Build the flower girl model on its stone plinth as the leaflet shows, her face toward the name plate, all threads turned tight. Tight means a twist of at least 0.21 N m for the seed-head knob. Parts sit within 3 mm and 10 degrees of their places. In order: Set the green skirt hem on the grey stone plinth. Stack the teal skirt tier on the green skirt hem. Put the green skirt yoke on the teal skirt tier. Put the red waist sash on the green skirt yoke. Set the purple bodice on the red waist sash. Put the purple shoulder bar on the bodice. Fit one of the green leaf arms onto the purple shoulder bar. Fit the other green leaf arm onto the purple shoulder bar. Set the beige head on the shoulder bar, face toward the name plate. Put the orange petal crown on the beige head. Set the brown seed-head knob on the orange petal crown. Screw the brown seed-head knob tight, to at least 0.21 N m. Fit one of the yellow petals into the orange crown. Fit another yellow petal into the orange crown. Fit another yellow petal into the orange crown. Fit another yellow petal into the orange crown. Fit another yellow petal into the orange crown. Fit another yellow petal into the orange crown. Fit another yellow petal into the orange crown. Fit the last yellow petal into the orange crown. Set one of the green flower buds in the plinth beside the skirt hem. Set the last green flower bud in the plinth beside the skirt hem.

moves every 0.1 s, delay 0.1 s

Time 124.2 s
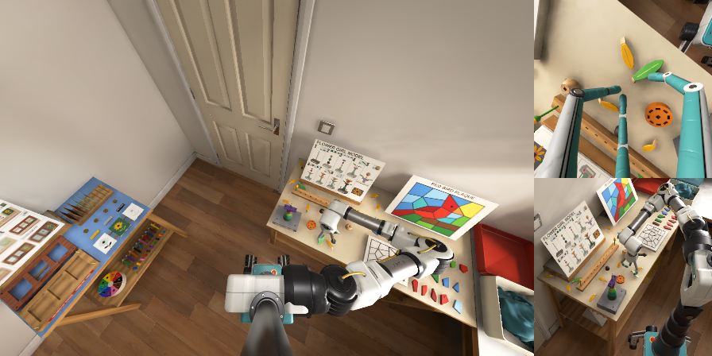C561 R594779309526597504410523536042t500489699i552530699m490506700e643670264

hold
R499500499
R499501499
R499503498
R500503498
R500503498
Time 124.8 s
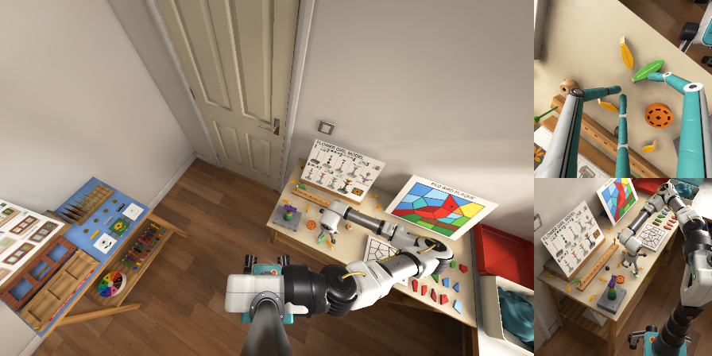C561 R594780309526597504410523536042t500489699i552530699m490506700e643671264

R500502498
R500502498
hold
hold
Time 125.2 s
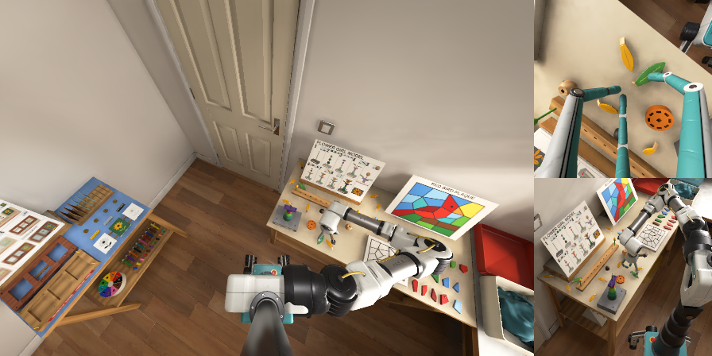C561 R595781309526597504410523536042t500489699i552530699m490506700e643671264

Ri500500501
R500500499501500500500
Ri499500501
hold
R499499499
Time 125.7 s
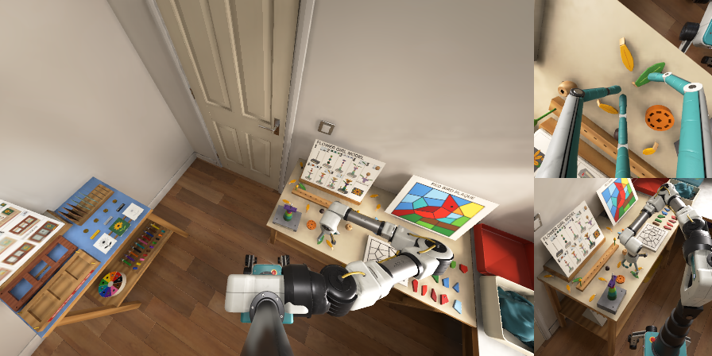C561 R595781309525597504410522537042t500489699i552530699m490506700e643671264

R499491500
R499481500
R499478499
R499481499
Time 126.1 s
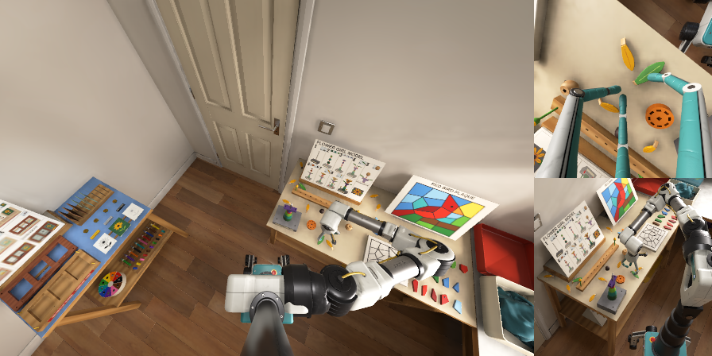C561 R595779309525597504410522537041t500489699i551530700m490506700e644670262

R499489499
hold
R499498499
hold
